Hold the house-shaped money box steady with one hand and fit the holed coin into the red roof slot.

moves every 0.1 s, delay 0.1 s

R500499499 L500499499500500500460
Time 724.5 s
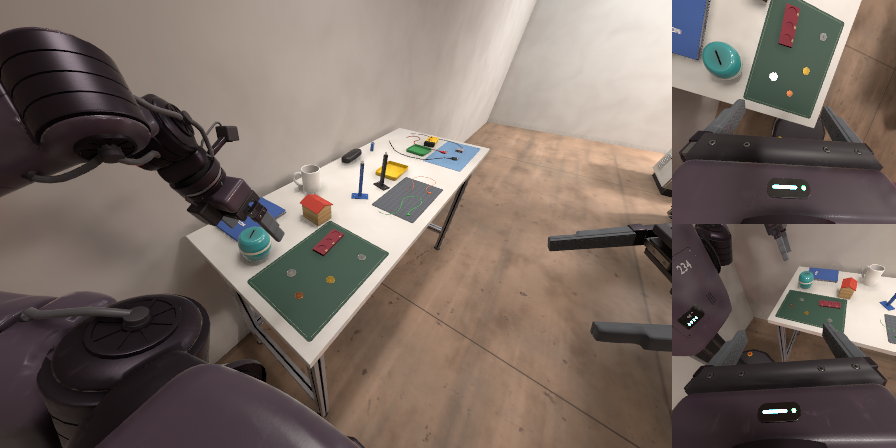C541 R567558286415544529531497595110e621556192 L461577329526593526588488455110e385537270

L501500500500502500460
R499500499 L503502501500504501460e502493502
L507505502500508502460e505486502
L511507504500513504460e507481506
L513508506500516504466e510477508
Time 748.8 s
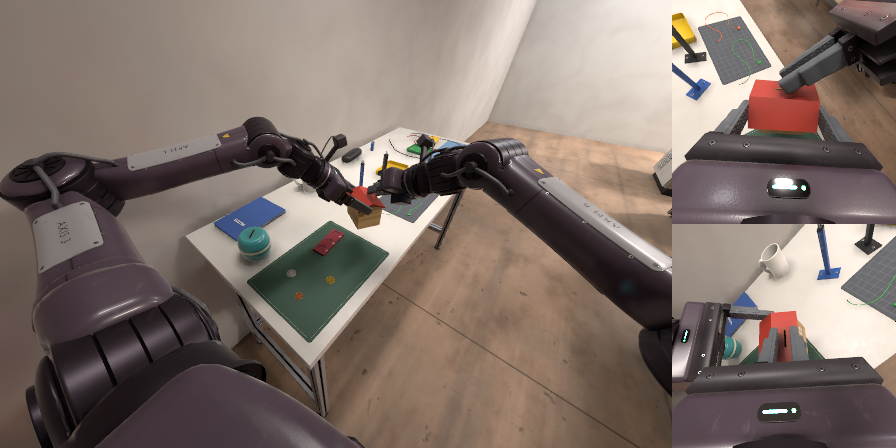C541 R525585376452558566587541527016e583555260 L518590372573565522529500404093e404547315

hold
hold
hold
R502496498
R503492498 L499499499
R506486498 L497499502500499500500
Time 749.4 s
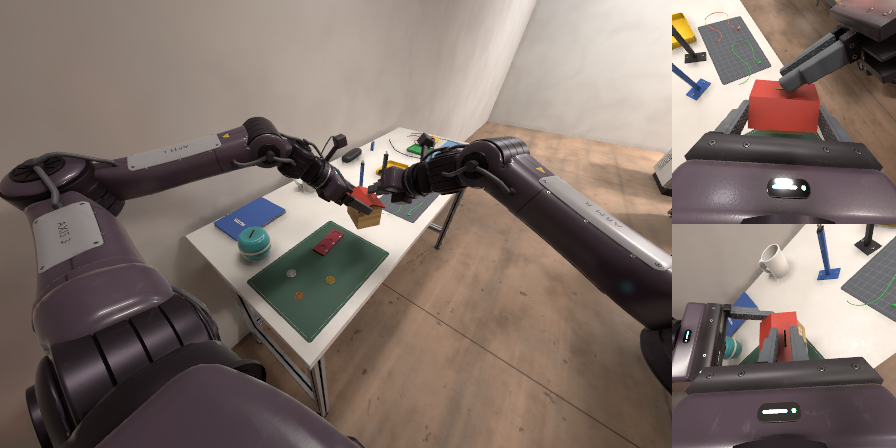C541 R525583376452558566587541527016e583554260 L518590373573565522529500404093e404547315

R509480496 L493499506500497500500
R513474491 L485500516500494500500
R515471485 L477501527500491500500
R517468480 L471502536500488500500
R518468477500500500540 L468502540501487500500
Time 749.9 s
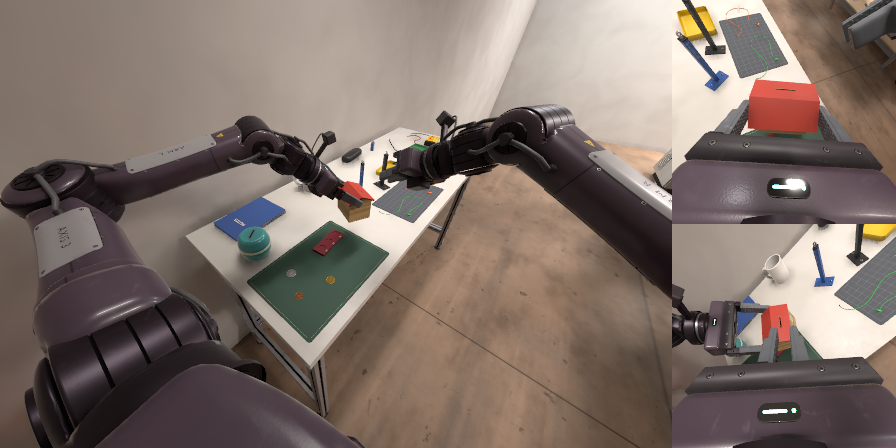C541 R534567369452558566587541527016e589547255 L506591388568565533544500410093e403550314

R518469476500500500540 L467502541501486500500
R516472478500500500540 L466502541500486500500
R512479483500500500540 L466502541500486500500
R508487488499500500540 L467504539500486500500
R503493494500499500540 L473511532500489500500
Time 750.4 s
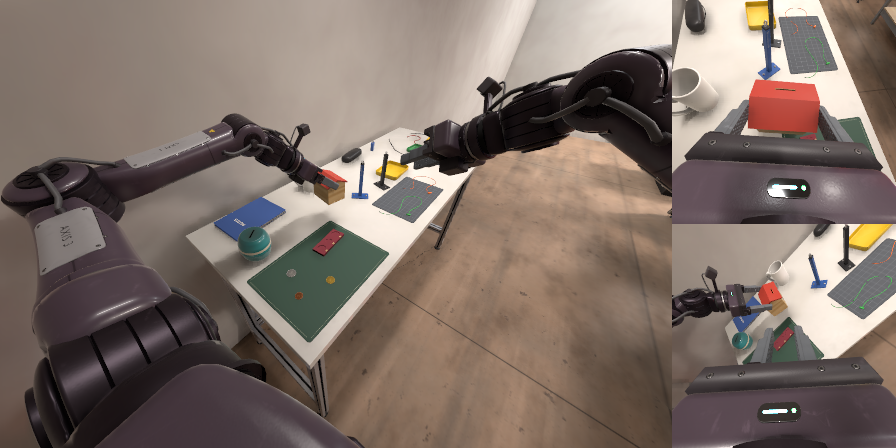C541 R540556361453558566587541527051e596542249 L488594411558565549565499424093e403549315

R501497497500499500540 L480518523501492500500e506498506
R501500498500500500540 L489528512501495500500
R500500498500500500540 L495535503
R500500498500500500540 L499533498
R500499498500500500540 L500528497
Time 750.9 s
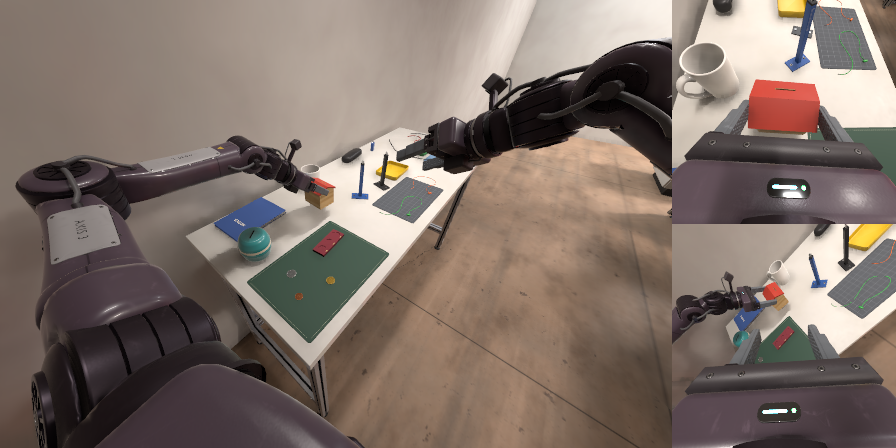C541 R540556361452559565587541527089e596542248 L484612417555565553570500428093e405550316

R500499497500500500528 L500520497
L500512497
L500508497
L499506498
L499504498
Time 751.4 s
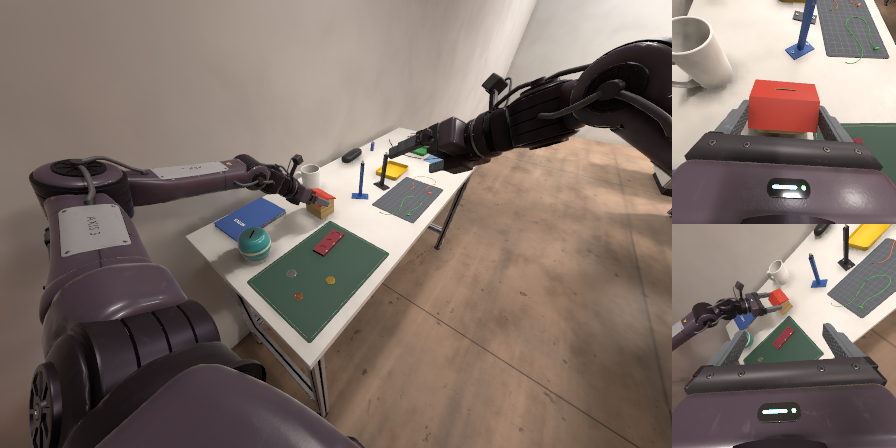C541 R540556360452559565587541527110e596542248 L484618417555565553570500428093e407550318

L500502498
hold
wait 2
R500499499 L499499498500500500517
hold
R500499498
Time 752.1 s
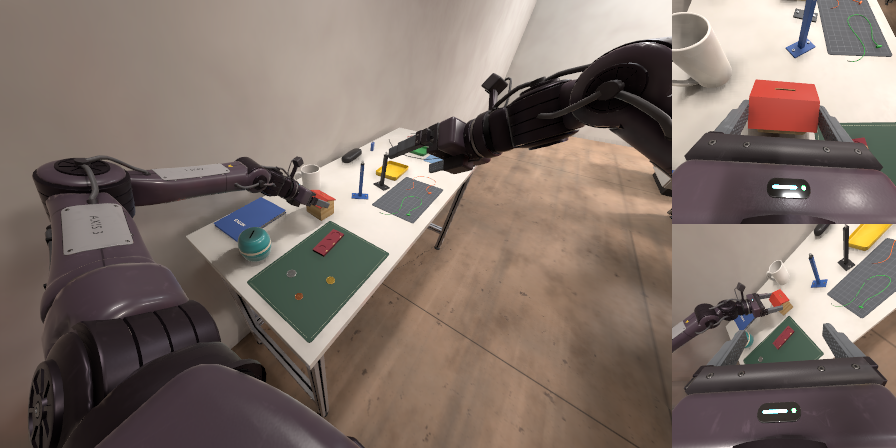C541 R540556361452559565587541527110e596542249 L484619417555565553570500428093e407549318

hold
L500498498
hold
hold
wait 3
L497496496
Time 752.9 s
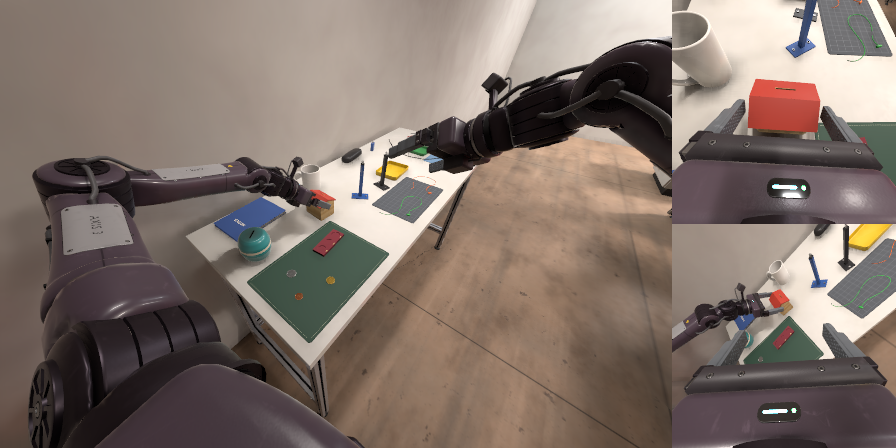C541 R540556361452559565587541527110e596542249 L484619417555565553570500428110e407550318

L494492493
L491487489500499500500
L490482485
L495478483
L505474482
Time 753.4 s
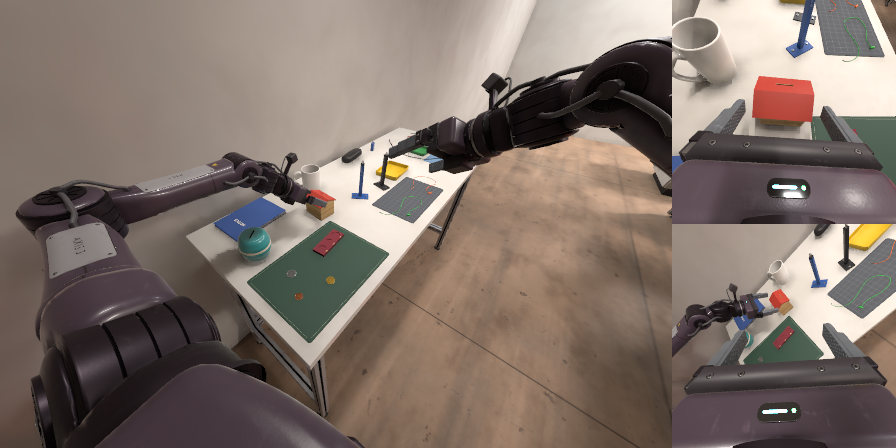C541 R540556361452559565587541527110e596542249 L481611410554564554570500429110e400562311

L507471482
L502470484
L490472487
L476474490
L472479492
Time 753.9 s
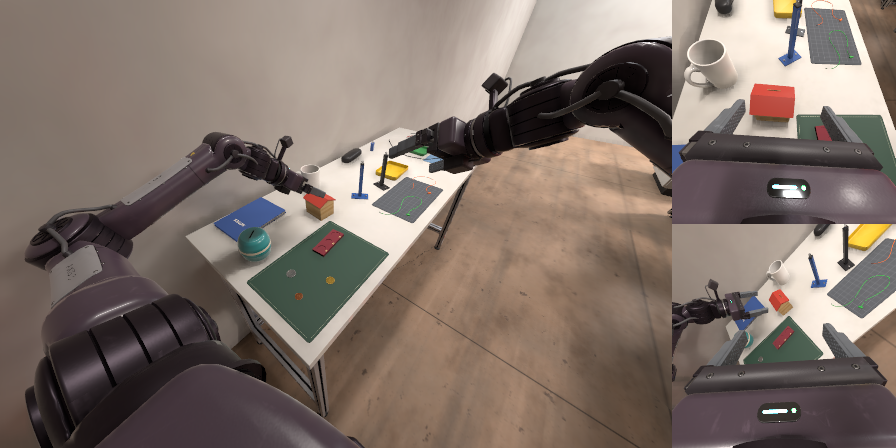C541 R540556361452559565587541527110e596542249 L477597404554564554570500429110e398572308

L477486494
L487492496
L496496498
hold
hold
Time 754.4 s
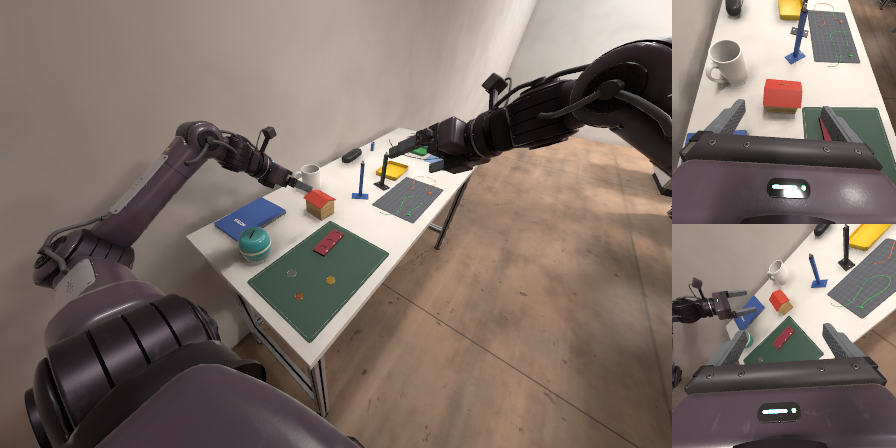C541 R541556361452559565587541527110e596542249 L471593403554565554570500429110e398575306

hold
hold
hold
hold
hold
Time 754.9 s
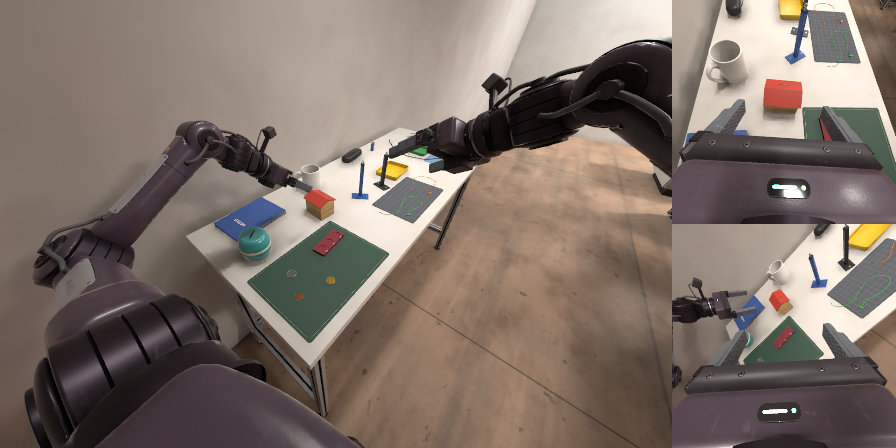C541 R541556361452559565587541527110e596542249 L471593403554565554570500429110e398575306

hold
hold
hold
hold
hold
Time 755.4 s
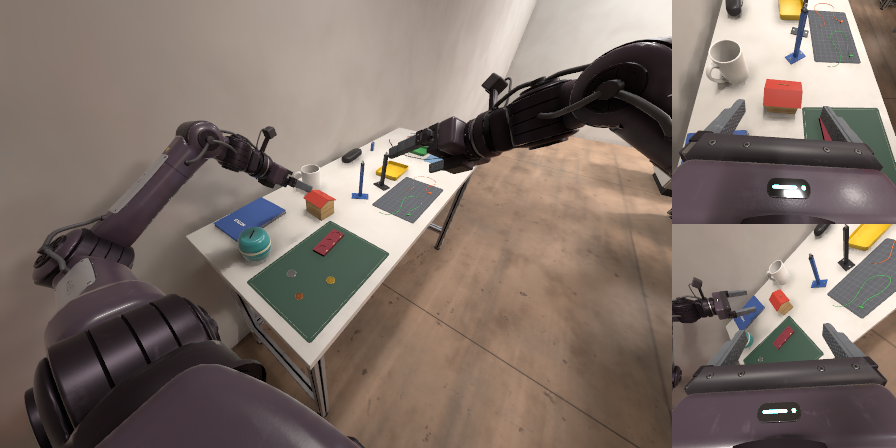C541 R541556361452559565587541527110e596542249 L471593403554565554570500429110e398575306

done
